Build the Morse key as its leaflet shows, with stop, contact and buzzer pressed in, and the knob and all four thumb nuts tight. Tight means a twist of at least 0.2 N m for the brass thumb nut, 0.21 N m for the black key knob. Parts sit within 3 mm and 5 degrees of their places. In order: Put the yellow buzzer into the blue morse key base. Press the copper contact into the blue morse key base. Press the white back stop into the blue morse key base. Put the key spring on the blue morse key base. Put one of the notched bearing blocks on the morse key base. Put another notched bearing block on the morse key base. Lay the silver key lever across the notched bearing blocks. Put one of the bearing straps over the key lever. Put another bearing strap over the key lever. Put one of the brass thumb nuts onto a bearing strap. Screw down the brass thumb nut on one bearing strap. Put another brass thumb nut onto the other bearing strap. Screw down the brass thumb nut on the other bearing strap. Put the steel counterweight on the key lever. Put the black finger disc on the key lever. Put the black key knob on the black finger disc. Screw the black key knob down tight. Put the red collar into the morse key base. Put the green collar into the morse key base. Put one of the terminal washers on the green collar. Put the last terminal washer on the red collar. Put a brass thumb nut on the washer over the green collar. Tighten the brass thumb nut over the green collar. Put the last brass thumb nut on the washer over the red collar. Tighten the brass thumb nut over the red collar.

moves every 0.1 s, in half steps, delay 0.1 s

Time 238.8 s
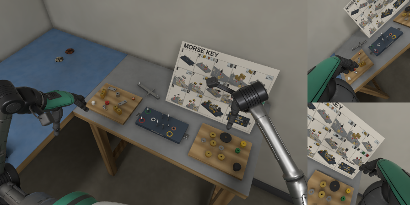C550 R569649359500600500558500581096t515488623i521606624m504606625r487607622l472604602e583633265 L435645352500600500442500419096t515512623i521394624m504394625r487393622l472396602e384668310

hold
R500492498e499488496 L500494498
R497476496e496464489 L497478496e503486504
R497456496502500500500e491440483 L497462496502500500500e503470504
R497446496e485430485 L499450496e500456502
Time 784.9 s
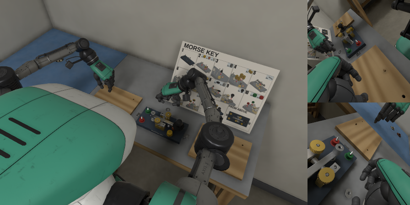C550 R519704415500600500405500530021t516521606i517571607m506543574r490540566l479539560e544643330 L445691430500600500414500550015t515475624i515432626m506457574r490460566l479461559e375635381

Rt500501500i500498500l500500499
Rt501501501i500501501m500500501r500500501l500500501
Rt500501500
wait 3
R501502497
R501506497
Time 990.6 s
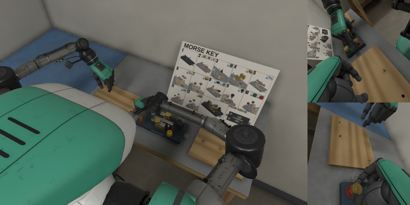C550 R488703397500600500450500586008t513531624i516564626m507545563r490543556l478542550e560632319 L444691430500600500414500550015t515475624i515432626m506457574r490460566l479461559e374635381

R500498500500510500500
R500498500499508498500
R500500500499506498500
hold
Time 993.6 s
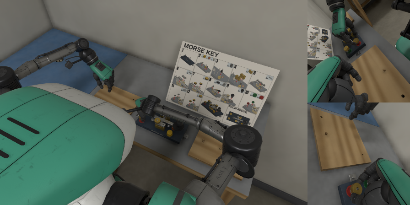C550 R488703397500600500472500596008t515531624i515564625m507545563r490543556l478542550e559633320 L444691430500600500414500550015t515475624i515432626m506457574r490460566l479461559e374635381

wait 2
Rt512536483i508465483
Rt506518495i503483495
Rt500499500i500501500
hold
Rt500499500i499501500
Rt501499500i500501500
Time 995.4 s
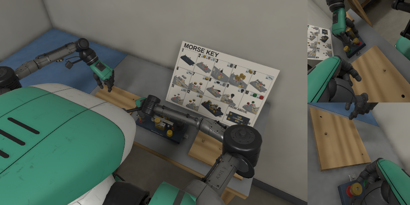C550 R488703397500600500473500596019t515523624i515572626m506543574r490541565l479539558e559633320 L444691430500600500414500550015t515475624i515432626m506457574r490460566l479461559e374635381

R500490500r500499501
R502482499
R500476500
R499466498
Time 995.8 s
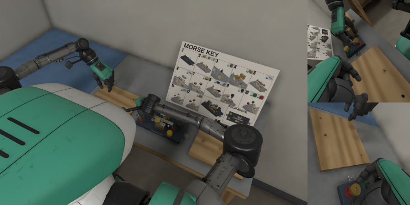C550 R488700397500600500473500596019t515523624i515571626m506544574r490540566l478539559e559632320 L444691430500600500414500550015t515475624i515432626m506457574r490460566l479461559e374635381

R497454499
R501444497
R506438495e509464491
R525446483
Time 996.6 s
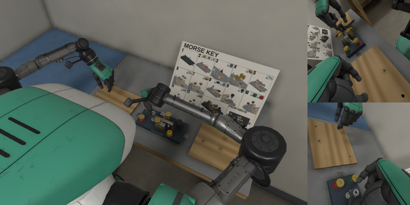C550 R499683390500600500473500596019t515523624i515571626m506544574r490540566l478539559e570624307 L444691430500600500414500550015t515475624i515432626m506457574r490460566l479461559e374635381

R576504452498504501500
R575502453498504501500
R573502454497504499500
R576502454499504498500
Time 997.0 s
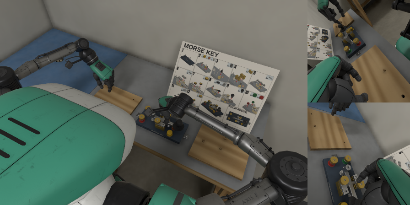C550 R516684380499600500476500597019t515523624i515571626m506544574r490540566l478539559e578625290 L444691430500600500414500550015t515475624i515432626m506457574r490460566l479461559e374635381

R577502453500504500500e520502416
R576502452498504501500
R577498453497504499500
R576500454499504498500
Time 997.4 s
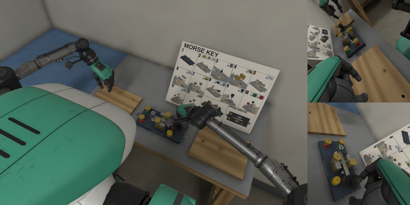C550 R533684370500600500479500598019t515523624i515571626m506544574r490540566l478539559e582626271 L444691430500600500414500550015t515475624i515432626m506457574r490460566l479461559e374635381

R575502457500504500500
R569504460498504501500
R564502463
R555500467500502500500
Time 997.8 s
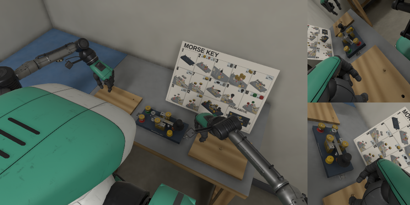C550 R548685361500600500482500598019t515523624i515571626m506544574r490540566l478539559e581628256 L444691430500600500414500550015t515475624i515432626m506457574r490460566l479461559e374635381

R546502472500504500500
R536502475
R528502481
R519500488
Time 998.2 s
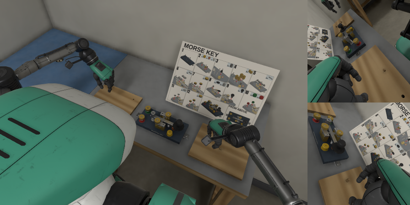C550 R558685355500600500484500599019t515523624i515571626m506544574r490540566l478539559e579629248 L444691430500600500414500550015t515475624i515432626m506457574r490460566l479461559e374635381

R512500492
R506500495
hold
hold
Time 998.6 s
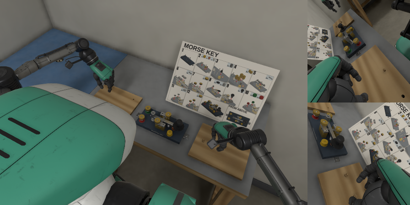C550 R560685353500600500484500599019t515523624i515571626m506544574r490540566l478539559e579629247 L444691430500600500414500550015t515475624i515432626m506457574r490460566l479461559e374635381

hold
hold
hold
R500498500500502500500
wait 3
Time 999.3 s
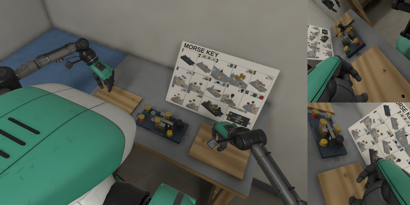C550 R560685353500600500484500599019t515523624i515571626m506544574r490540566l478539559e579629247 L444691430500600500414500550015t515475624i515432626m506457574r490460566l479461559e374635381

hold
R500500500
hold
hold
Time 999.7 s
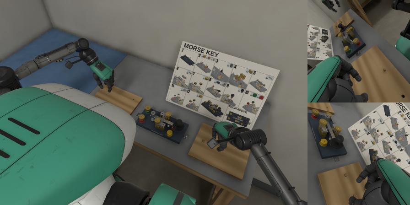C550 R560685353500600500484500599019t515523624i515571626m506544574r490540566l478539559e579629247 L444691430500600500414500550015t515475624i515432626m506457574r490460566l479461559e374635381

hold
hold
hold
hold
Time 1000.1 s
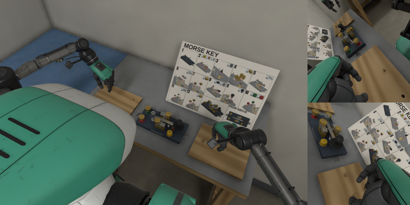C550 R560685353500600500484500599019t515523624i515571626m506544574r490540566l478539559e579629247 L444691430500600500414500550015t515475624i515432626m506457574r490460566l479461559e374635381

done
